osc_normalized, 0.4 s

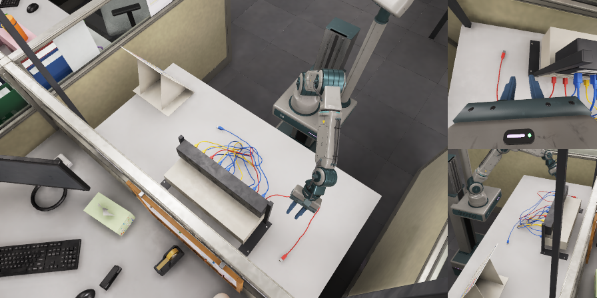R 653 293 199, 52 -10 -85, 13 -97 19, 28. Base. Camera 1088 348 1431, -35 -33 -88, -63 77 -4

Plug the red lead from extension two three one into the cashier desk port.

[0.239, 0.395, -0.372, 0.052, -0.014, -0.023, 0.50, 0.000, 0.000, 0.000]
